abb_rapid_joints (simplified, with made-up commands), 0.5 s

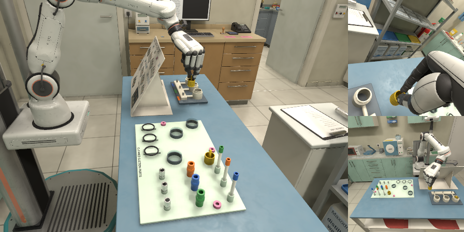R joints -14 15 91 -61 72 60, 691 27 165, 3 -5 -100, 65 -76 6, 0, tips 22 55 177, 23 78 178, 9 64 89, -15 61 79, -31 59 72. Torso joints 450. Base. Camera 440 -939 541, 15 84 -52, 99 -16 4
MoveAbsJ [-13.7,14.8,90.9,-61.4,71.7,59.7], v10, fine, tool0;
g_MoveTo 0.0;
Set_thumb [21.9,54.7,176.5];
Set_index [23.4,78.1,178.3];
Set_middle [9.3,64.3,88.8];
Set_ring [-14.5,61.2,79.2];
Set_little [-31.3,59.4,72.3];
Set_torso [449.7];
Set_base [0.0,0.0,0.0];

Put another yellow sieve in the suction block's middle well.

MoveAbsJ [-23.2,26.6,78.6,-64.3,79.3,64.1], v300, fine, tool0;
Set_thumb [23.9,66.0,173.0];
Set_index [24.8,67.5,175.1];
Set_middle [9.3,63.9,88.9];
Set_ring [-14.8,61.7,78.8];
Set_little [-30.3,58.6,72.8];
Set_base [0.0,-0.1,0.0];
